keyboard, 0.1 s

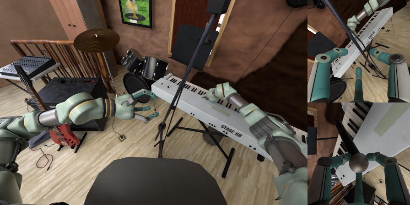R 418 584 618, 13 78 61, -52 57 -63, 42, tips 0 -29 145, 25 15 145, -26 16 146. L -8 338 303, 85 37 37, 36 8 -93, 62, tips 0 39 147, 34 -19 147, -33 -19 147. Camera 1408, 0 72 69, 100 0 0

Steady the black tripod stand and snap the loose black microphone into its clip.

R> a1 r10 x15 L> d1 r9 x1
